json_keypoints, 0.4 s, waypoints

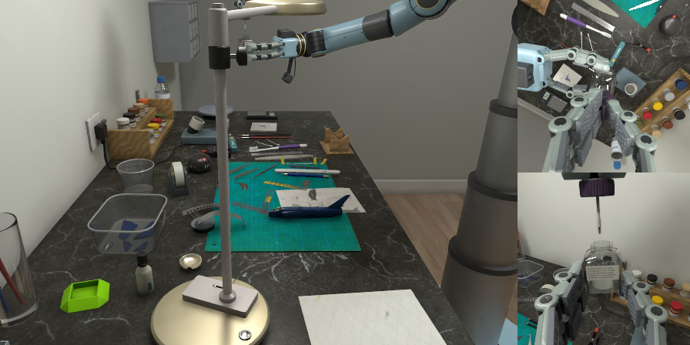R 663 77 282, 48 88 -4, 88 -48 7, 35. L 657 89 383, 4 -8 -100, 37 93 -5, 4. Camera -37 1030 437, 52 -75 -40, -82 -57 0
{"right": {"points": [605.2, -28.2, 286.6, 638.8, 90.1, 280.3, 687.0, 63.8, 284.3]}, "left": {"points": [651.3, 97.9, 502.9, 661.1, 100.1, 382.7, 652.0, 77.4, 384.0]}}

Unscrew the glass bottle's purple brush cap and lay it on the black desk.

{"right": {"points": [605.2, -28.1, 286.6, 643.0, 87.9, 280.6, 683.1, 66.0, 283.9]}, "left": {"points": [636.8, 147.2, 478.6, 645.8, 166.3, 360.1, 631.9, 152.0, 358.4]}}
